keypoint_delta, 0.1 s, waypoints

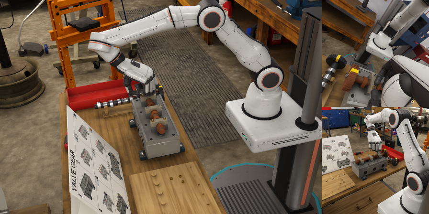R -118 807 1272, 0 100 1, 100 0 -3, 2, tips 24 49 155, 26 84 156, 9 62 105, -14 57 94, -30 56 85. Base. Camera 958, -3 56 83, 100 5 0

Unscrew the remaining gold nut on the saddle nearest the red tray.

R500500503507500507491500487t500500500i500498500m500500500r500500499l500500498 B500500500
